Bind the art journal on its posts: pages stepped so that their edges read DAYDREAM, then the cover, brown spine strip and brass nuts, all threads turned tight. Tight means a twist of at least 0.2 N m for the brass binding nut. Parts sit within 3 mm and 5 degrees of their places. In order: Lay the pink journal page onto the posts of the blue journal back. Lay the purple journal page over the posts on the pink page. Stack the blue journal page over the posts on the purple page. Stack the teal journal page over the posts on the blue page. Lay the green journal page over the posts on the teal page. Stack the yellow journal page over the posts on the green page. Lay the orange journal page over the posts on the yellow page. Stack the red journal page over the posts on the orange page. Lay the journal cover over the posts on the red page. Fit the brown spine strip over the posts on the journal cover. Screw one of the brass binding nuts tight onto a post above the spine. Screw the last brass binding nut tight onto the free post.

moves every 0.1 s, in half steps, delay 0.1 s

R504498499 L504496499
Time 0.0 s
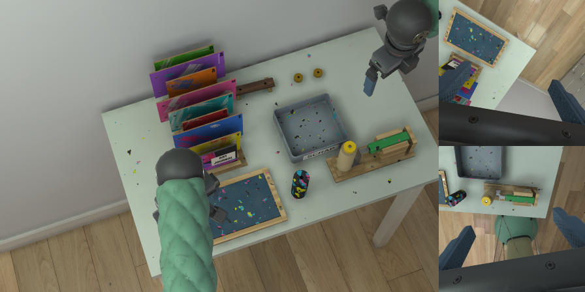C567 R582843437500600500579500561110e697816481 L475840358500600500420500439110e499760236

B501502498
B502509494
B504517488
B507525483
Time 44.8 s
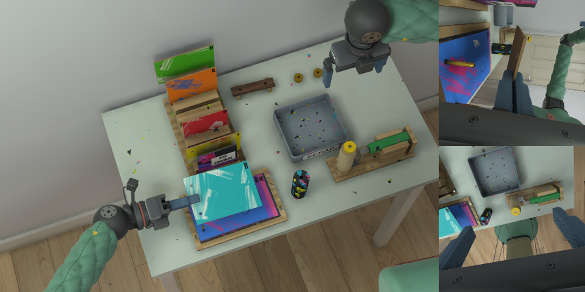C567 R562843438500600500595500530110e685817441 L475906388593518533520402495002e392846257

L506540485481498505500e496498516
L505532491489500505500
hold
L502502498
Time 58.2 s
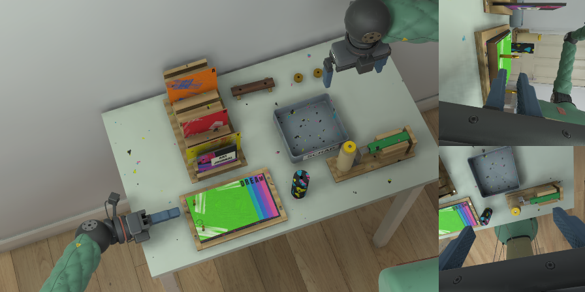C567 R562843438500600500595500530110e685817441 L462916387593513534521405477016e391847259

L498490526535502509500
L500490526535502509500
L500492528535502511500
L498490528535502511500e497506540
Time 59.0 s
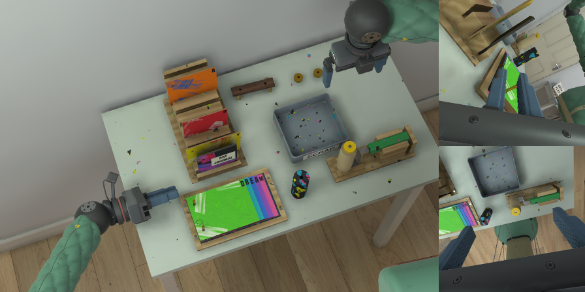C567 R563843438500600500595500530110e685817441 L460914399593507536532435431016e391850269

L500490526537502509500
L500492528535502511500
L498490528535502511500
L500490526535504511500
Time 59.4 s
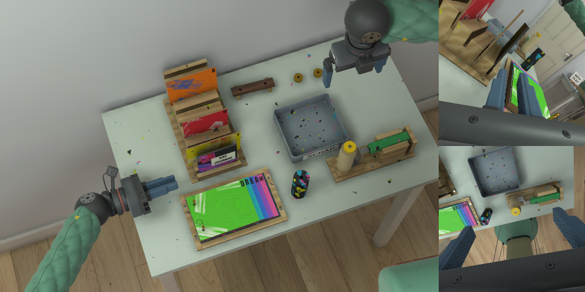C567 R562843438500600500595500530110e685816441 L460912406593505536534458416016e391853274

L498492526537504511500e501512540
L498490526535502509500e501510538
L500490528535502509500
L510492530535502511500
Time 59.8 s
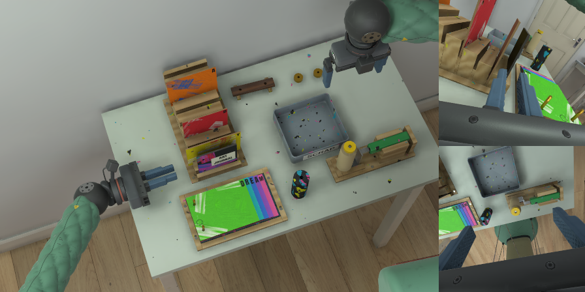C567 R562843438500600500595500530110e685816441 L459911412594502534534484407016e391855280

L520492531533502511500
L536492529523502507500
L547494523510500503500
L554494519
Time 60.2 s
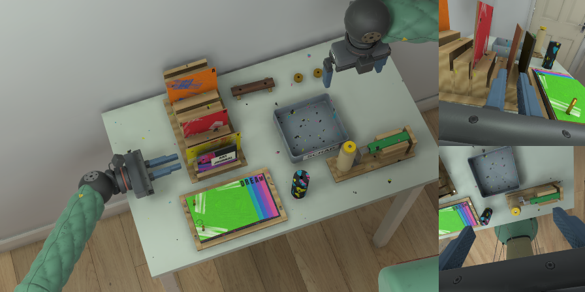C567 R562843438500600500595500530110e685816441 L464910418594500533533506406016e391858287

L548496515500500500500e503508535
L531498508
L512498502
hold
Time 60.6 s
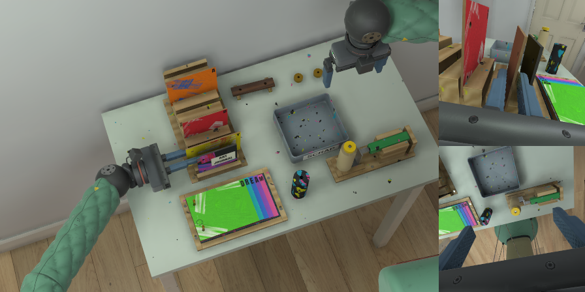C567 R563843438500600500595500530110e685816441 L472910421594500533533506406016e392859290

hold
L502496498500500500484
hold
hold
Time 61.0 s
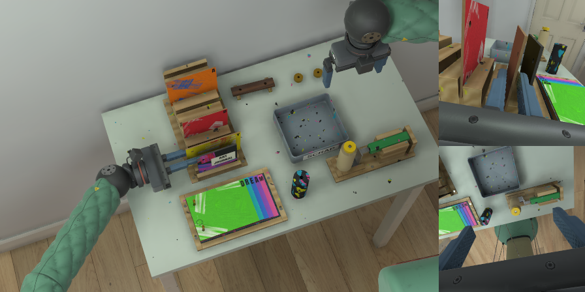C567 R562843438500600500595500530110e685816441 L472910421594500533533506406002e392859290

hold
L502492500
L502464500
L502432498
